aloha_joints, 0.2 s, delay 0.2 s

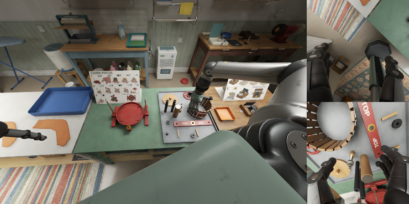R joints 102 78 -124 104 -66 -3 -26, 431 -473 973, 1 0 -100, -77 64 -1, 105, tips 0 -62 145, 23 60 147, 0 60 147, -23 60 147. L joints -20 135 26 128 -73 28 -108, 407 382 1219, -6 19 -98, 24 -95 -20, 126, tips 0 76 145, 23 -74 147, 0 -74 147, -23 -74 147. Torso joints 875. Base. Head -24 52. Camera 138 -17 1595, 55 -26 -79, -41 -91 1
[-0.343, 2.360, 0.448, 2.237, -1.282, 0.489, -1.877, 1.00, 0.000, 0.076, 0.145, 0.023, -0.074, 0.147, 0.000, -0.074, 0.147, -0.023, -0.074, 0.147, 1.781, 1.366, -2.172, 1.812, -1.153, -0.050, -0.455, 0.83, 0.000, -0.062, 0.145, 0.023, 0.060, 0.147, 0.000, 0.060, 0.147, -0.023, 0.060, 0.147, 0.875, 0.000, 0.000, 0.000, -0.418, 0.907]

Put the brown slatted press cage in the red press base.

[-0.339, 2.360, 0.447, 2.236, -1.285, 0.492, -1.881, 1.00, 0.000, 0.076, 0.145, 0.023, -0.074, 0.147, 0.000, -0.074, 0.147, -0.023, -0.074, 0.147, 1.679, 1.371, -2.126, 1.511, -1.100, 0.052, -0.731, 0.83, 0.000, -0.063, 0.145, 0.023, 0.060, 0.147, 0.000, 0.060, 0.147, -0.023, 0.061, 0.147, 0.873, 0.000, 0.000, 0.000, -0.418, 0.906]
